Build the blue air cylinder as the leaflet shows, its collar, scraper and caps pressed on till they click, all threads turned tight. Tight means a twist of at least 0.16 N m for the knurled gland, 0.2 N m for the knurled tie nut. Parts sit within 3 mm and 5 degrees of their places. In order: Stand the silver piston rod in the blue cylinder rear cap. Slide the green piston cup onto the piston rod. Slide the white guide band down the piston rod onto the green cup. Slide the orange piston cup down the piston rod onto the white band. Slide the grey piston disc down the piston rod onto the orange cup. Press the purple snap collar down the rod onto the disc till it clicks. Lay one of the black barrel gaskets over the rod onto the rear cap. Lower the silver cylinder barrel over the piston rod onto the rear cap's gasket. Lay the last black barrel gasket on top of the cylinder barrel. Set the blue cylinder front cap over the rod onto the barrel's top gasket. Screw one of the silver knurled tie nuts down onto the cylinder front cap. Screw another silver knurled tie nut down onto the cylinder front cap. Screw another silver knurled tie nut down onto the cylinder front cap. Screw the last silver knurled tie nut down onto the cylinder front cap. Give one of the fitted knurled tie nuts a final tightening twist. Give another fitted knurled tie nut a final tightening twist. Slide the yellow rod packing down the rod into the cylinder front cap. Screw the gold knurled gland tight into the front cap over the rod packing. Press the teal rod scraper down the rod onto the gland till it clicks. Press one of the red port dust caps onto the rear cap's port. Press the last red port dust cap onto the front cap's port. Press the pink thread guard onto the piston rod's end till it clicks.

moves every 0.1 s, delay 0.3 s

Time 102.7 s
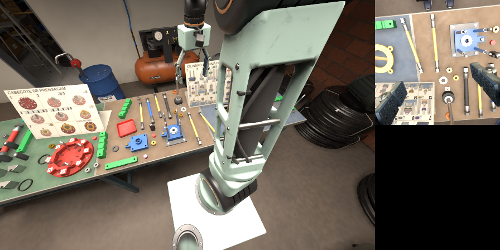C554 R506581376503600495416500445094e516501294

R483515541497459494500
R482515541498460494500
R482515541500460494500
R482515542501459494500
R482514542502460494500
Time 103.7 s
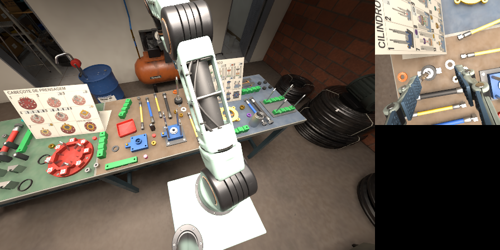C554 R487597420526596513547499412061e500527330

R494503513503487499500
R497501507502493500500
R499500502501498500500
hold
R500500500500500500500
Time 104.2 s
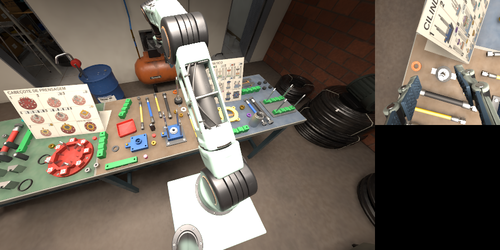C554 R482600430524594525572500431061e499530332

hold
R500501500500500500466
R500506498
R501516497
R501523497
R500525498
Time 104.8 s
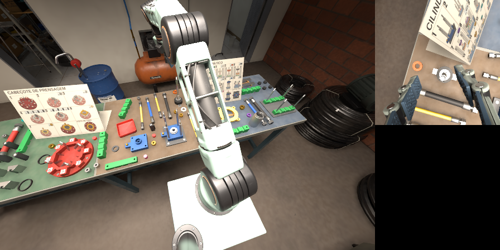C554 R482601430524594525573500431055e499529332

R500525498
R500526499
R500525500
R500525500
R500519500
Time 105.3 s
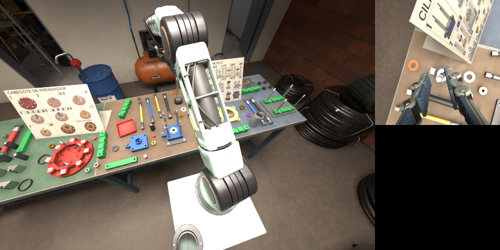C554 R483613429524594525573500431027e499530332

R500514499e495504501
R500507500
R500503500
hold
hold
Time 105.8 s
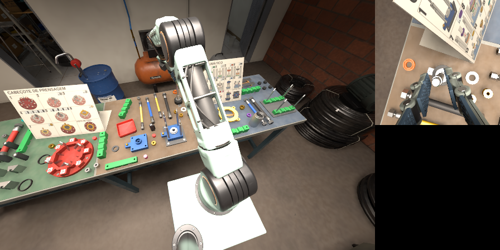C554 R482623429524594525573500431027e497533333

R500500500500500500482
hold
hold
hold
hold
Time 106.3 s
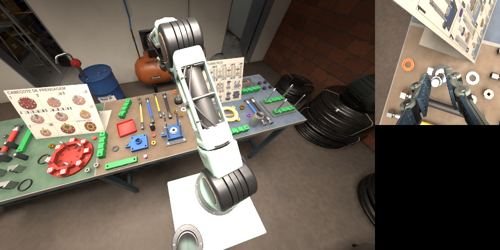C554 R483624429524594525573500431019e497533333

hold
hold
hold
R500489500
R500478499
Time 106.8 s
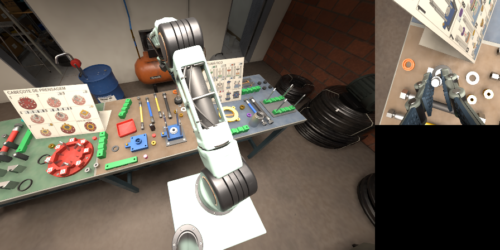C554 R483624429524594525573500431015e497533333

R499470496500502500500
R498467491500503500500
R495465480500507500500
R493462469501511500500
R492460463500512500500
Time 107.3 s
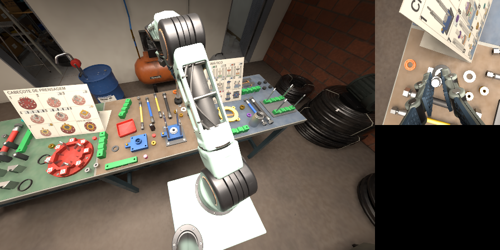C554 R482613427524594524571499430015e498529331

R492459462500513500500
R492461462500513500500
R492460460500513499500
R494462458499513499500
R495466457499512500500
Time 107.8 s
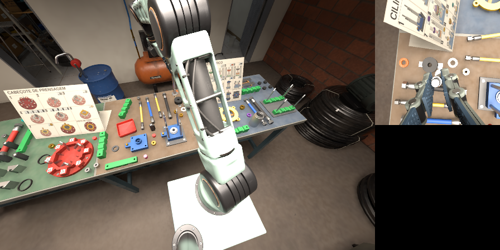C554 R478592408528594519554501416015e497517317

R496471453500511500500
R498475449500509500500
R501482446499507500500
R504490446499505500500
R504502449499504500500
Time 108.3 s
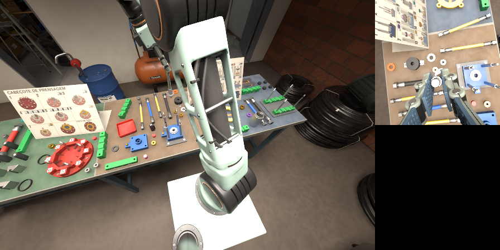C554 R476576384532594513535501406015e501507301

R504515455499503499500
R502533473499502499500
R500548490
R500551499
R500547500
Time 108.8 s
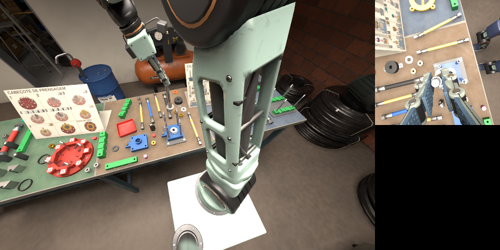C554 R478580360533594511529501404015e510500286

R500538499
R500529499
R500519499
R500512499
hold
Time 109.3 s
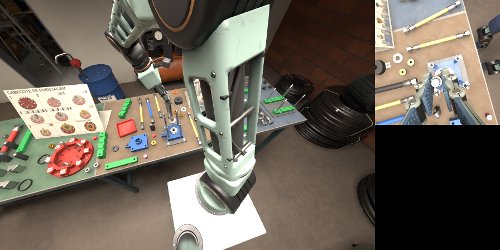C554 R478604359533594510529500404015e506502291

R500500500
hold
R500499500
R500500499
R502504494500500501500
R503509488
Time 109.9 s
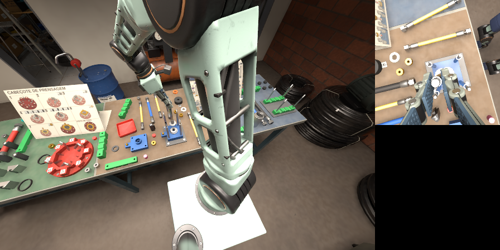C554 R478607359533594510529500404015e505503292

R503511489
R501512494
R500512498
R500511499
R500510499
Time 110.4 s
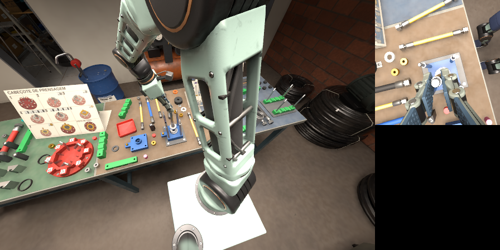C554 R479612355532594510529500404015e505502291

R500508500
R500504500e495501500
hold
hold
hold
